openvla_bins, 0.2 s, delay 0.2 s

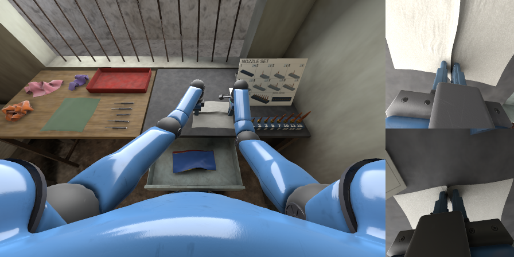R 259 -107 886, 0 53 85, -1 85 -53, 14. L 26 -109 888, 0 53 85, -2 85 -53, 14. Base. Head 0 58. Camera 1548, 0 -53 -85

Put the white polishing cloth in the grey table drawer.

128 128 128 128 128 128 18 128 128 128 128 128 128 17 128 128 128 128 128
